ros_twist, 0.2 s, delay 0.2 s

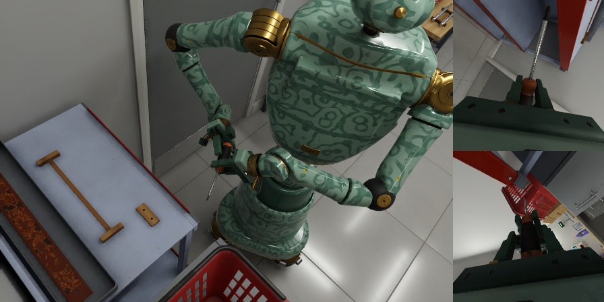R 249 -247 928, 92 34 18, -7 61 -79, 52. L 286 -250 920, -1 -80 -60, 7 -60 80, 25. Base. Camera 870 -167 1838, -58 -7 -81, -31 94 14

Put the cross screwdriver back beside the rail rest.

right_twist: {linear: {x: -0.008, y: -0.005, z: -0.002}, angular: {x: 0.04, y: -0.22, z: 0.30}}
right_gripper: {position: 0.052}
left_twist: {linear: {x: 0.000, y: 0.000, z: 0.000}, angular: {x: 0.00, y: 0.00, z: 0.00}}
left_gripper: {position: 0.000}
cmd_vel: {linear: {x: 0.000, y: 0.000}, angular: {z: 0.00}}
